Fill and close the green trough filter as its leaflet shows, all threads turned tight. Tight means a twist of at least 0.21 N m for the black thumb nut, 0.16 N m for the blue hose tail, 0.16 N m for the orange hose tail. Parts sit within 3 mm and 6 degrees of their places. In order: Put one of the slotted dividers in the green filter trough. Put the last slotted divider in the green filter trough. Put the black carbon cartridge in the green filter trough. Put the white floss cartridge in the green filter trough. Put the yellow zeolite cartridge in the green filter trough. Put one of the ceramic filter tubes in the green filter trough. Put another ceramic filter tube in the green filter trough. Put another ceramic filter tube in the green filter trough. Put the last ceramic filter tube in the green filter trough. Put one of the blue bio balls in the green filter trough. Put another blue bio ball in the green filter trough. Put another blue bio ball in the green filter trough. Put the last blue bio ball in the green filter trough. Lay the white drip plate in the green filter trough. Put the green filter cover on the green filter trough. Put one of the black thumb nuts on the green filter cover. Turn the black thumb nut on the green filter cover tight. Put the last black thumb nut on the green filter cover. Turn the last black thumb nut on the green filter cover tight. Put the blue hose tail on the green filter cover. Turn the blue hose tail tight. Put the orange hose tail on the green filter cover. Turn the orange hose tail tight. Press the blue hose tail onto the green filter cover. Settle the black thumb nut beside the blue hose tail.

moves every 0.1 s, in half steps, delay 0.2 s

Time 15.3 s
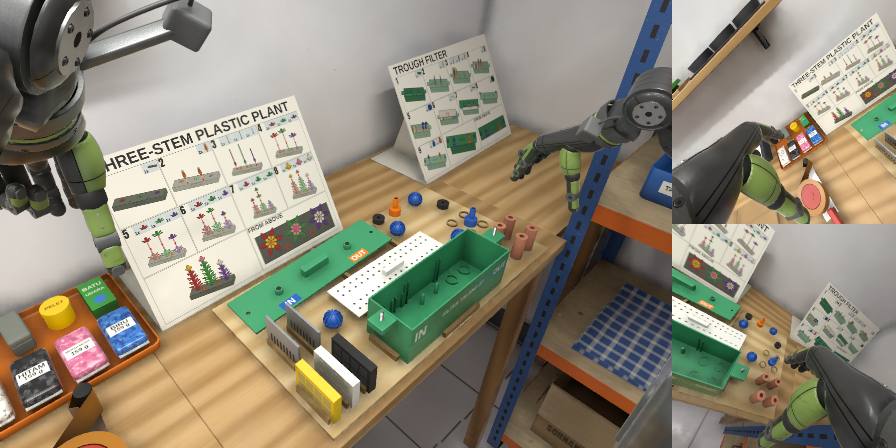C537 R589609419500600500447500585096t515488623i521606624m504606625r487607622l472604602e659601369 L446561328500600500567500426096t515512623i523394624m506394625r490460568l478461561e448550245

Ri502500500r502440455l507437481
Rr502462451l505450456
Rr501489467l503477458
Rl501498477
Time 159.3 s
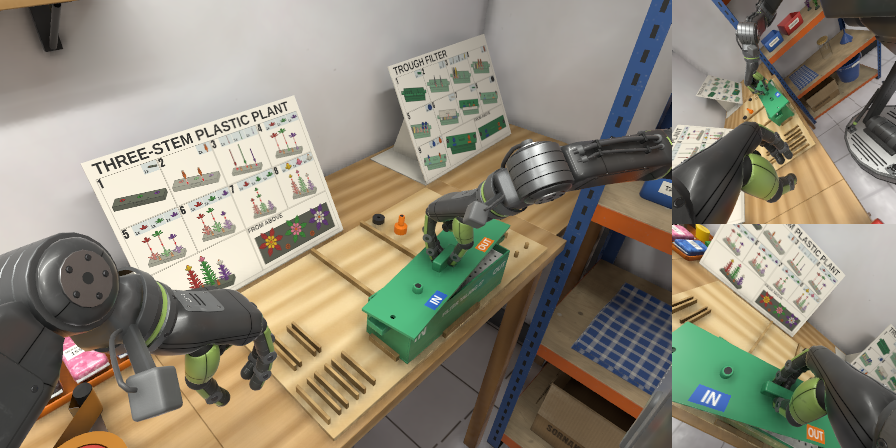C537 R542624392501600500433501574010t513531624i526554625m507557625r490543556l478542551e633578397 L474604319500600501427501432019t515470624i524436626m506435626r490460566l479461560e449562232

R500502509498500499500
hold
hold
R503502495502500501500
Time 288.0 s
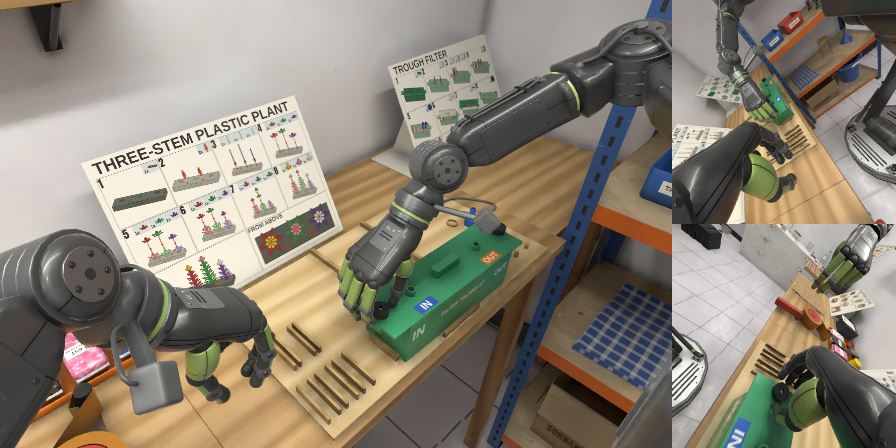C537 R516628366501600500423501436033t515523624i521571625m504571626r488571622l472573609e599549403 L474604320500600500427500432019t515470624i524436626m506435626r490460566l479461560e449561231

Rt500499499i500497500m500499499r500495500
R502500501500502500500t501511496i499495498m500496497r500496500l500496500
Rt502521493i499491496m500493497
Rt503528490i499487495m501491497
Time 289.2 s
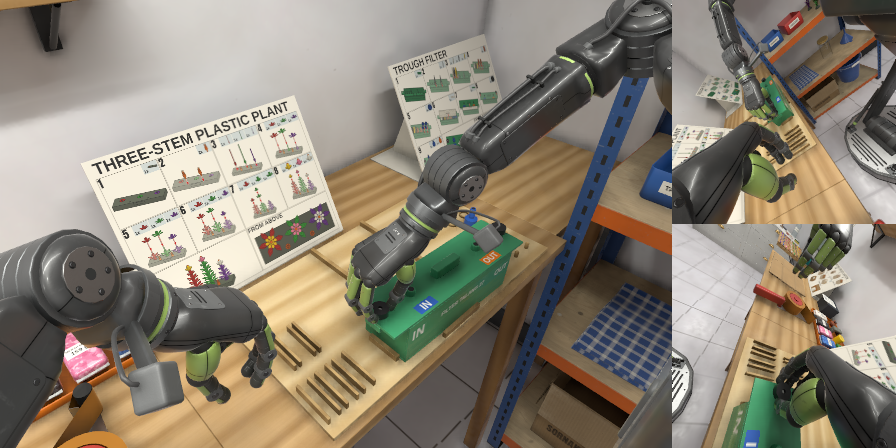C537 R516628366501600500407501462018t510530624i522562625m504564626r488557622l473559609e596538400 L474604320500600500427501432019t515470624i524436626m506435626r490460566l479461560e449561231

R501502503500552500500t513525491e527578517
R503504504500558500500
R502502505501576498500t517526491i498491497m501488496
R501502507502578501500
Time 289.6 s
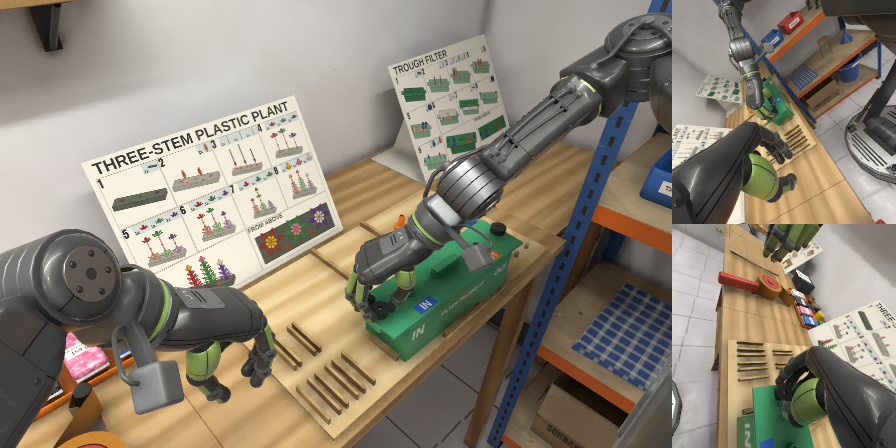C537 R516628365501600499400501495017t506530623i522560624m504564626r488557622l473559609e600547402 L474604320500600500427500432019t515470624i524436626m506435626r490460566l479461560e449561232

R501502507502548501500t521525491m500487495
Rt523526491i498489496
hold
hold
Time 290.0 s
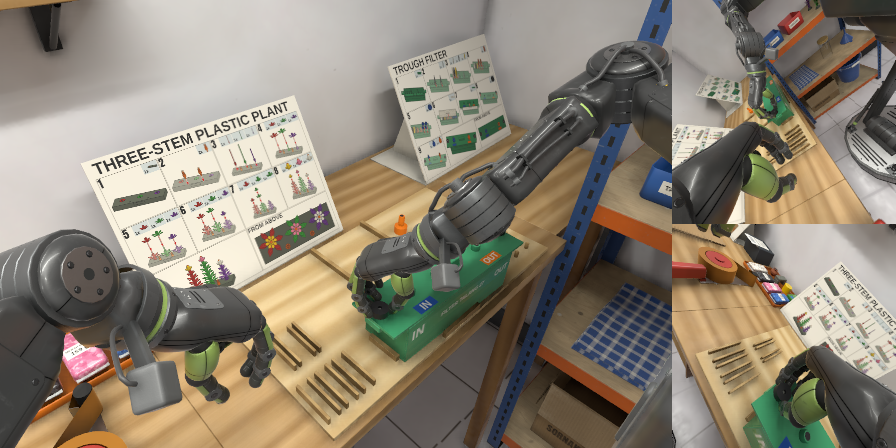C537 R515628365500600500406500533017t504531623i522560625m504564626r488557622l473559609e597556403 L474604320500600500427501432019t515470624i524436626m506435626r490460566l479461560e449561232

R504500500501532498500
R503500499500562500500
R502502496500574500500i498486495m501491496
R502502496500570500500
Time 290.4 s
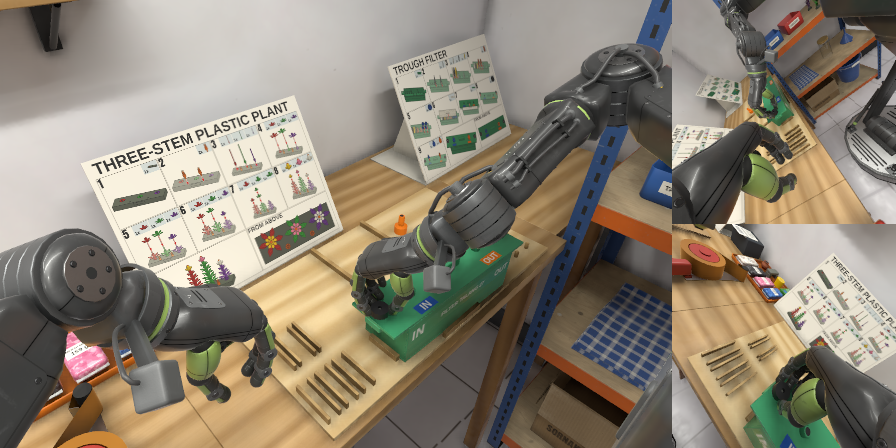C537 R515628366500600500411500546017t506531623i522562625m503562625r488557622l473559609e595556403 L474604320500600500427500432019t515470624i524436626m506435626r490460566l479461560e449561232

R504500502501546498500
Rt510523491i498489496m501487495
Rt492515494i499492497m501490497r500498500l500499500
Rt490508497l500498500
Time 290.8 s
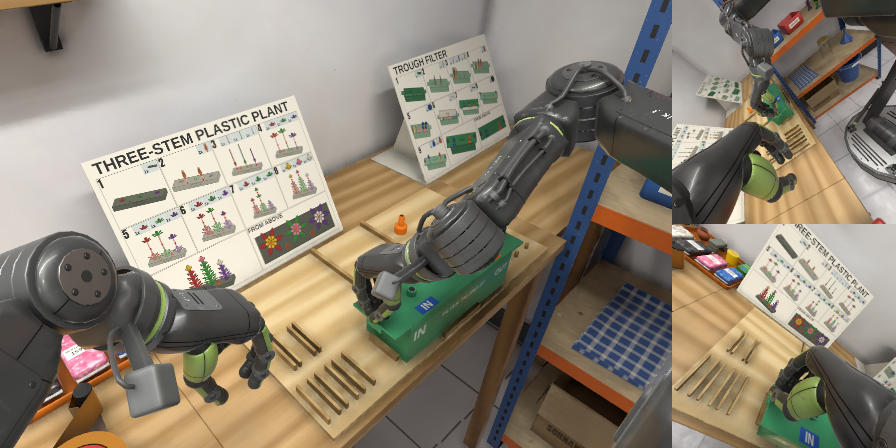C537 R514628365500600500435499576000t528546619i521555623m503561625r488557622l473559609e584561400 L473604320501600500427501432019t515470624i524436626m506435626r490460566l479461560e449561231

Rt490506498i499492497r500498500
Ri499492498r500498500l500498500
Rt490504499l500498500
Rt494502500i500493498m500494498
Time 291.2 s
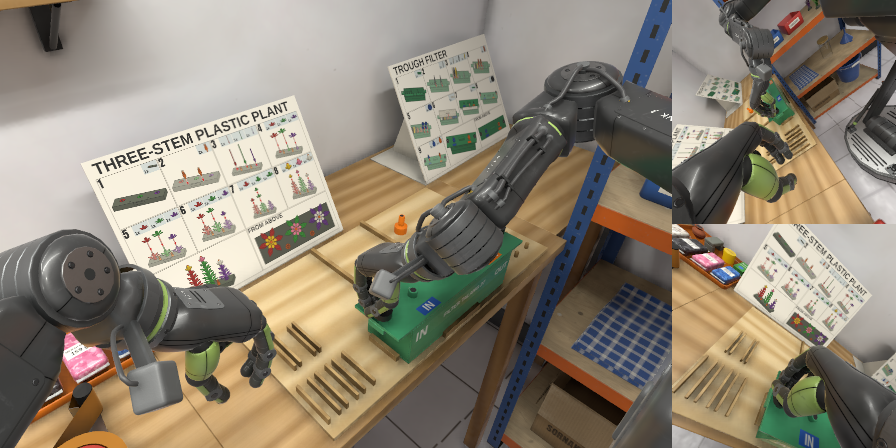C537 R514628366500600501436499577000t527550618i520556623m504558625r488555622l473557609e583561400 L474604320500600500427501432019t515470624i524436626m506435626r490460566l479461560e449561231

R509500500t494497502i501497499m500498499r500503500l499503500e496494498
R507500499t491484504i501508500m500507500r500508500l499510501
R504498500t490474505i501513501m500511500r500518500l499516500
R507498499t489472505i500514501m500513501r500513500l500514500
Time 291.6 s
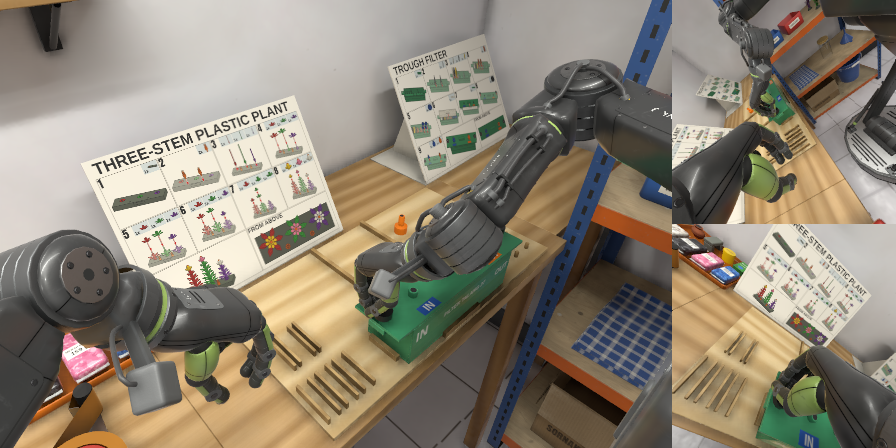C537 R514628366500600501436499577000t527548619i521556624m504557625r488555622l472557610e583561400 L474604320500600500427501432019t515470624i524436626m506435626r490460566l479461560e449561231

Rt488470505i500511501m500510501r500509500l501508499
Rt486471503r500505500l501506499
R514506499t485472502i500503500
Rt484473500m500503500
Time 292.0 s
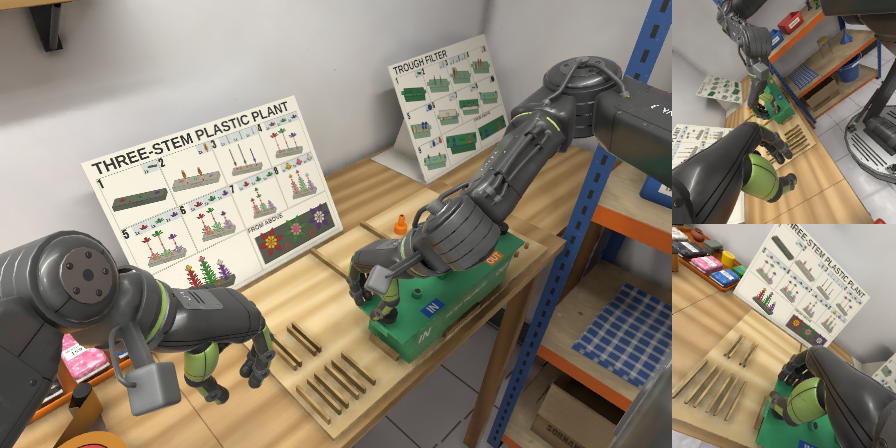C537 R513626366499600501436499577024t523533622i521571625m504571625r487570622l472572609e582559400 L473604320501600500427501432019t515470624i524436626m506435626r490460566l479461560e449560231

Rt483474500l500501500
Rt482476499
Rt481482499
Rt481488498
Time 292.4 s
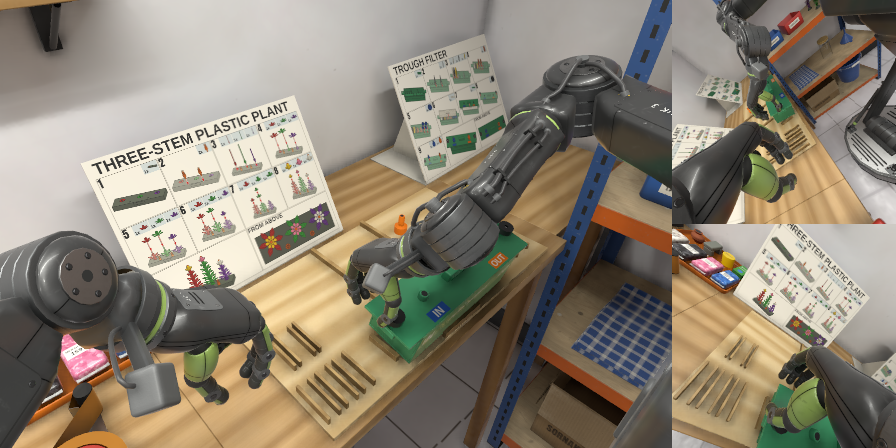C537 R512626365499600500437499577042t520516624i521573625m504574625r487573622l472576609e582559400 L473604320500600500427501432019t515470624i524436626m506435626r490460566l479461560e449560231

Rt481495498m500499500
Rt481499498
R518510505t480501498
Rt480503498
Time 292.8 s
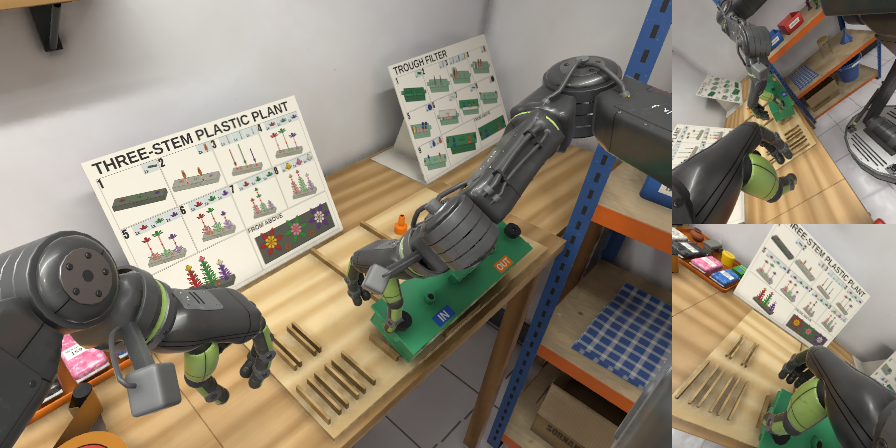C537 R513626365499600500437500578050t519508624i521573625m504574625r487573622l472576609e582559400 L474604320500600500427501432019t515470624i524436626m506435626r490460566l479461560e449560232

Rt479504498
Rt479505498
Rt479506497
Rt479506497
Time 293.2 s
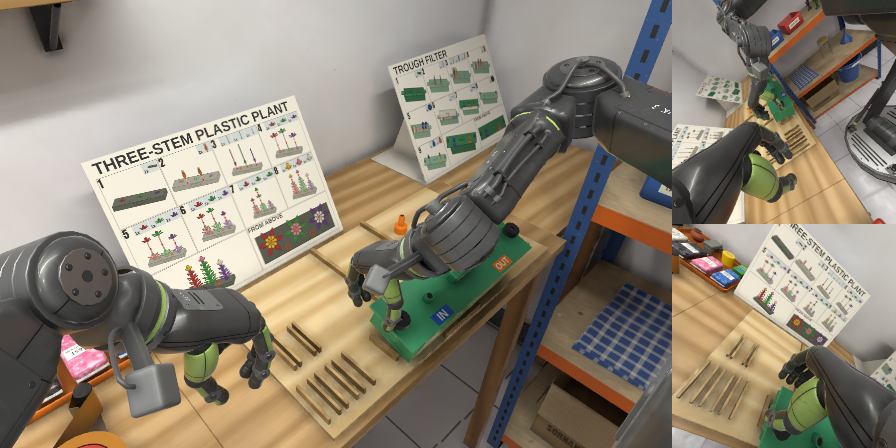C537 R513626364499600500437500578045t518513625i521573625m504573625r487573622l472576609e582559400 L474604320500600500427501432019t515470624i524436626m506435626r490460566l479461560e449560232

Rt479505497
Rt480504497
hold
Rt482502497
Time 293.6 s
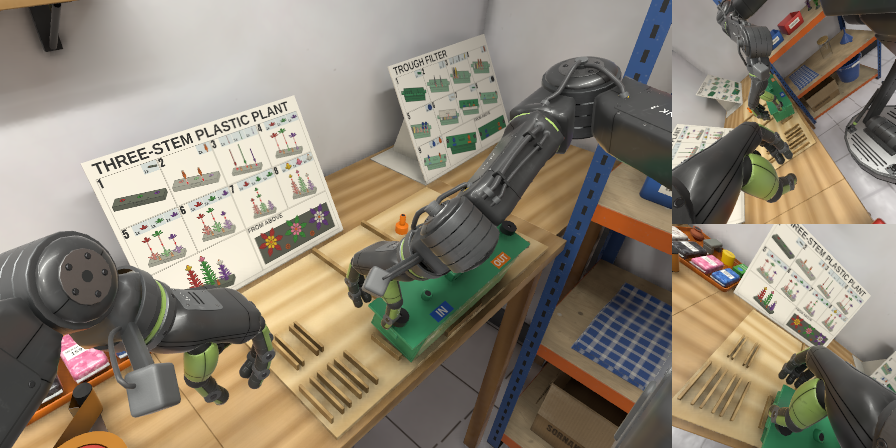C537 R513626365499600500437500578039t515519625i521573625m504573625r487573622l472576609e582560400 L473604320500600500427501432019t515470624i524436626m506435626r490460566l479461560e449560232

hold
hold
R513506509
R510506510t482500497
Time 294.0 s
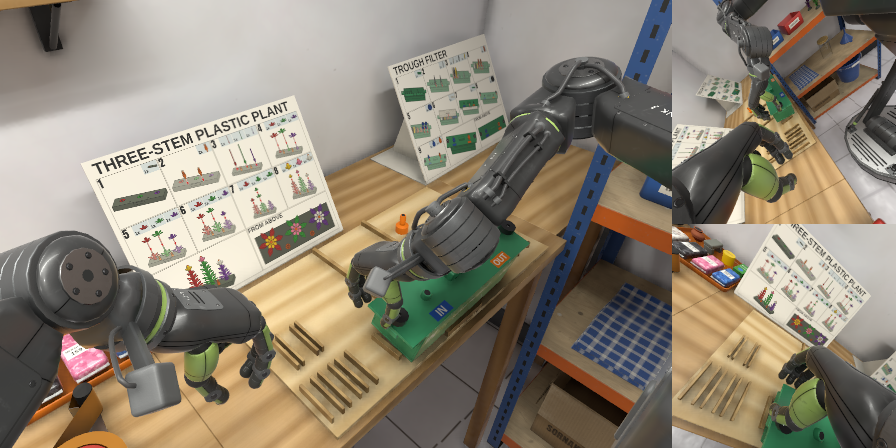C537 R513627364499600500437500578037t515521625i521573625m504573625r487573622l472576609e582560400 L474604320500600500427501432019t515470624i524436626m506435626r490460566l479461560e449560232

R507504513
R506504514
R504504514t483500497
R504504514t484499497
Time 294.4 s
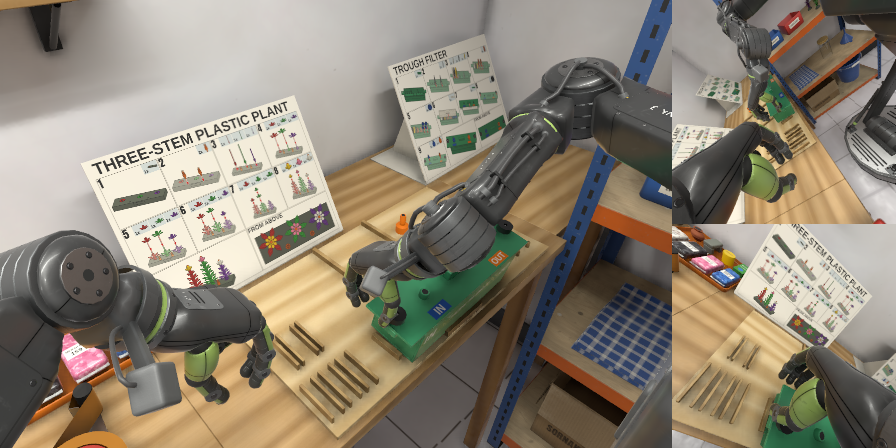C537 R512627365499600500437500578037t514521624i521573625m504573625r487573622l472576609e582560400 L474604320500600500427501432019t515470624i524436626m506435626r490460566l479461560e449560232

R503502515
R503502515
R506502514
R507502513t486499498
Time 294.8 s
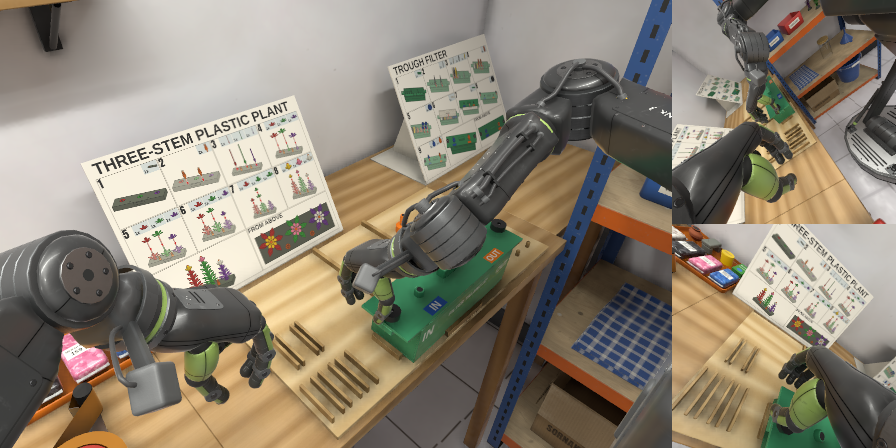C537 R510627367499600500437500578037t513521624i521573625m504573625r487573622l472576609e581560400 L474604320500600500427501432019t515470624i524436626m506435626r490460566l479461560e449560232

hold
R511500508t487499498
R511500508
hold
Rt488500498
R509500505
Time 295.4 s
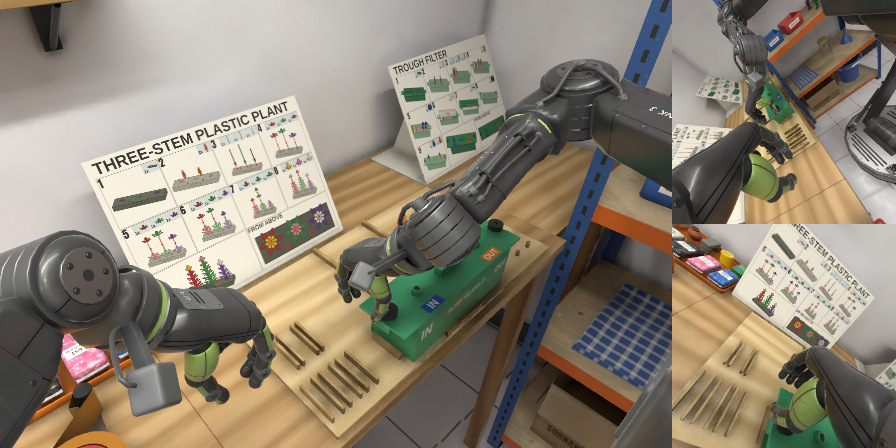C537 R509628368499600500437500577039t513520624i521573625m504573625r487573622l472576609e581560400 L474604320500600500427501432019t515470624i524436626m506435626r490460566l479461560e449560232

R506500501t489500499
R504500497
R500496496t490501499
R501490498t492500499
R503480499t495500499
